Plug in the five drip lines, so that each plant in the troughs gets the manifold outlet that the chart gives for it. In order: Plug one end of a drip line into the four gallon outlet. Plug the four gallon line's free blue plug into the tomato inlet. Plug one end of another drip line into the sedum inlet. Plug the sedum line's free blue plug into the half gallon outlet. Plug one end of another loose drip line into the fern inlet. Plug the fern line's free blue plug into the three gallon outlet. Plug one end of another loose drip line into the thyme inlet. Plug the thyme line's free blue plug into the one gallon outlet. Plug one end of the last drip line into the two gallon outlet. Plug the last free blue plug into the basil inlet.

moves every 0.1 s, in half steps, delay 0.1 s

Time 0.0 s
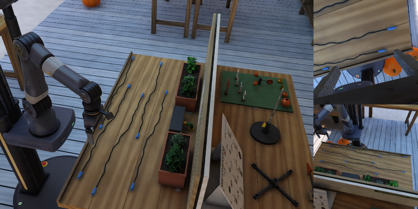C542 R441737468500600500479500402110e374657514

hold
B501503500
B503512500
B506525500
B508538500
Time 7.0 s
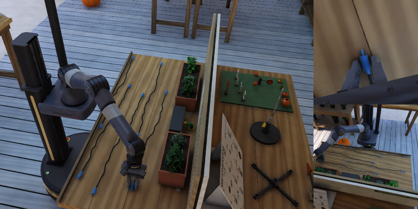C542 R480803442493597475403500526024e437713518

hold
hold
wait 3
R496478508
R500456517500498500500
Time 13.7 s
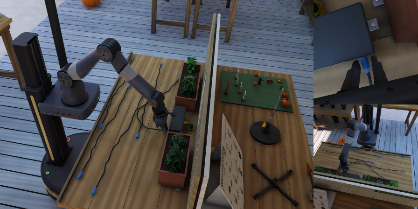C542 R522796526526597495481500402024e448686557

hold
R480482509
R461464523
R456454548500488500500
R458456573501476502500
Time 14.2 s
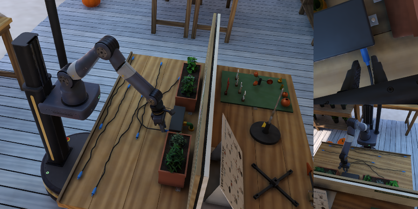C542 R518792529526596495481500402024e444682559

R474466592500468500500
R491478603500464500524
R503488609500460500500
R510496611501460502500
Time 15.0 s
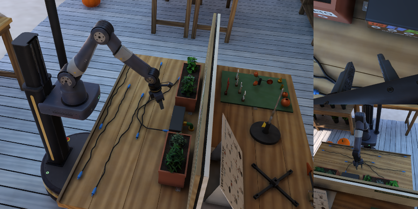C542 R516785571524597508532500405048e439673577

R517502606502462499500
R517502606500462500500
R517502605500460500500
R517504606502460499500
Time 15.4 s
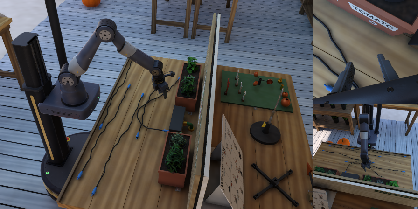C542 R520786595521597514558500418048e443675586

R517506606502462499500
R521510605500462500500
R525516597500462500500
R527524592502460499500
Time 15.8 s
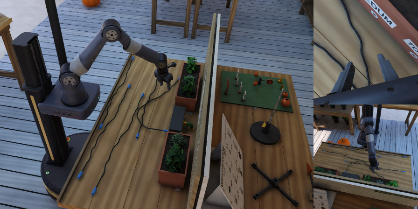C542 R525787618516597520579500439048e448681596

R523526570502464499500
R518522544502472499500
R509510520502484499500
hold
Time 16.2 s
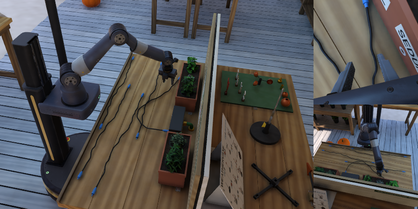C542 R530792633510597523591500459048e455690603

R497498499
hold
R499500498
R498512494
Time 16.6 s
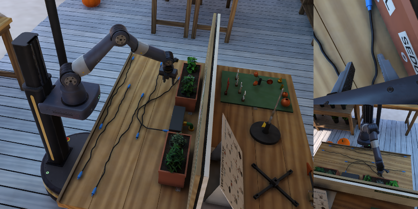C542 R531793635509597524593500464048e456691603

R497524492
R497530491
R498530490
R499528492
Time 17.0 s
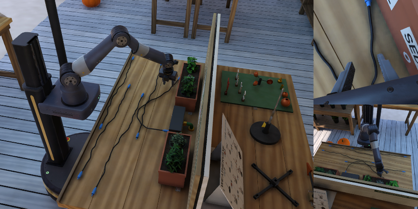C542 R531798634509597524593500464048e458693603

R497524492
R497512497
hold
R497500499
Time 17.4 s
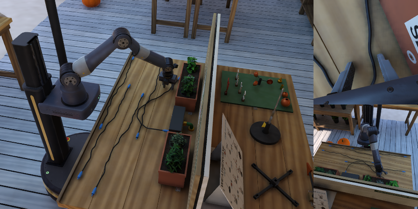C542 R531803632509597524593500464048e459696603

R497500499500500500460
R497500499500500500460
R497500499500500500460
hold
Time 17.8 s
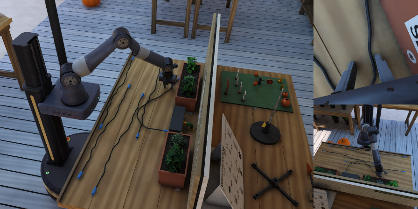C542 R531803632510597524593500464039e459696603

hold
hold
hold
R497500499500500500497
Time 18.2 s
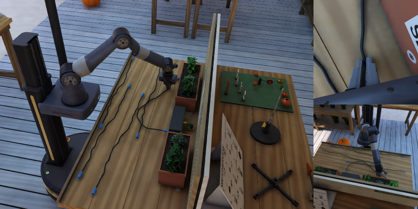C542 R531803632510597524593500464006e459696603

hold
hold
R496500499
R487496505500498500500
R474494510500496500509
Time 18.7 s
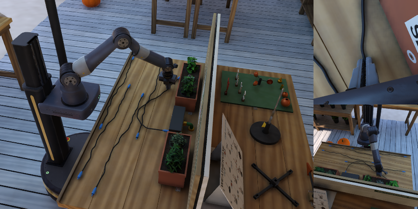C542 R530803632510597524593500464005e459696603

R459492515500494500500
R449492518500492500500
R449496518500492500500
R457500516501494502500
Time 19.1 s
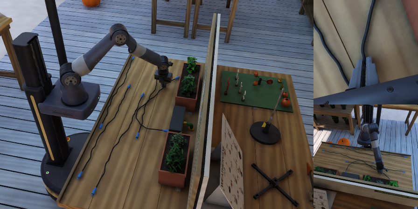C542 R522802636509597524595500468006e456691605

R475500507
hold
hold
hold
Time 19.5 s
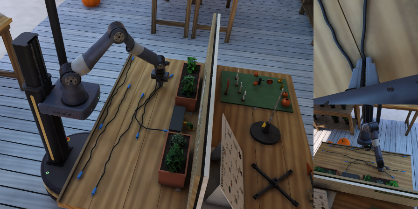C542 R518802638507597525595501470006e453689606

hold
R497498499499500498518
hold
hold
hold
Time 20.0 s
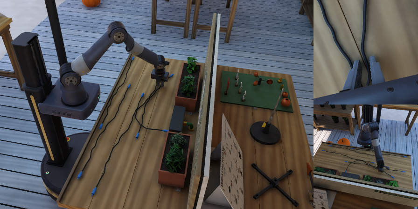C542 R517802638508597524595500470023e453689606

R500494500
R505476509
R512456521
R521450535502508499500
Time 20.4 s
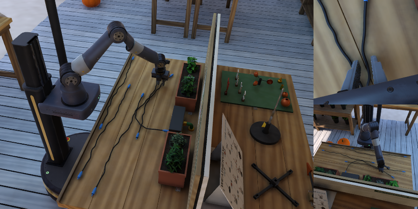C542 R519799639508597524595500470024e453688606

R530456549502518499500
R538474557500524500500
R541486562500528500500
R542496563500528500500
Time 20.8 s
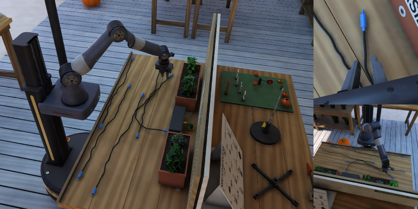C542 R526792650511597523590500457024e452689610

R539500560500528500500
R534504552500524500500
R528504541501520497500
R514502522501512497500
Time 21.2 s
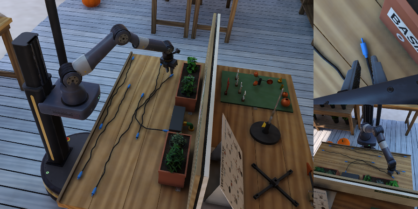C542 R534792663515597520580500440024e456698618

R503498508
hold
hold
R501514502
R504528505
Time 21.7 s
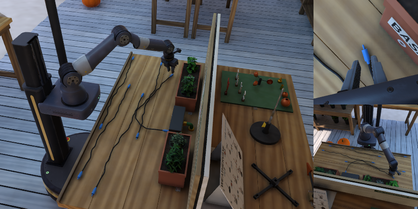C542 R536792665516597520578500438024e457701620

R505536507
R503534503
R500530500500498500500
R500524500
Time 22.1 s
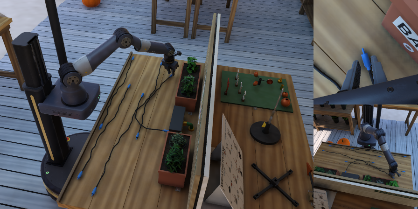C542 R537800666516597520578500438024e459706621

hold
R497502499
hold
R497500499500500500476
hold
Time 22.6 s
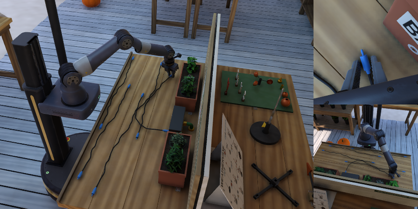C542 R537803666516597520579500438024e460708622

hold
hold
hold
hold
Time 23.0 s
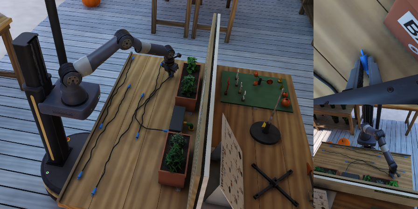C542 R537803667516597520579500438013e460708622

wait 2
R494476494
R488454485500502500500
R482440468500510500500
R477450453500520500500
R476460439500528500500
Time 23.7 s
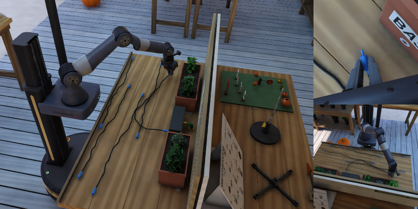C542 R535795663516597520577500436013e457701619

R477472430500534500500
R478482427500534500500
R478488427500534500500
R479494425500534500500
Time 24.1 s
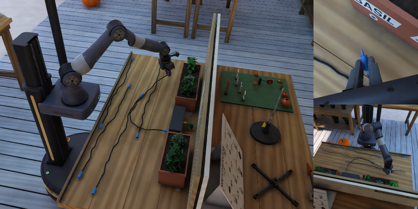C542 R531789651521597516562500422013e451689613

R478498423500534500500
R480502420498534501500
R480502422498534501500
R482502421500536500500
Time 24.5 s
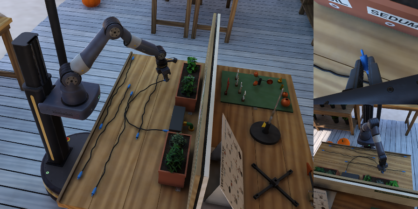C542 R526789633524597510537500407013e447682606

R484504421500536500500
R488506421500534500500
R495508423500534500500
R505514426498534501500
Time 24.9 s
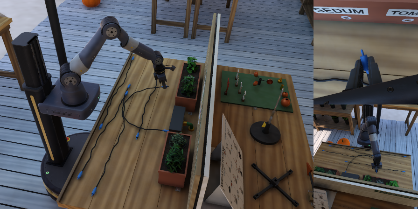C542 R523790616526597503512500401013e445679600

R516518428498534501500
R526520448500530500500
R529518468500526500500
R520512484
